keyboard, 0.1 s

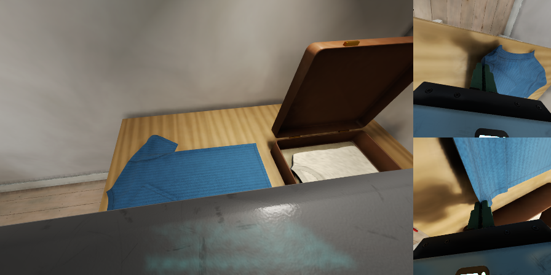R 273 613 118, 15 90 40, -13 -38 92, 4. L -346 617 33, -6 92 38, -13 -39 91, 3. Base. Head -8 52. Camera 1428, 0 79 61, 100 0 0

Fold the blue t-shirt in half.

R> d1 f5 s8 i2 x4 L> d1 f5 s8 i2 x3
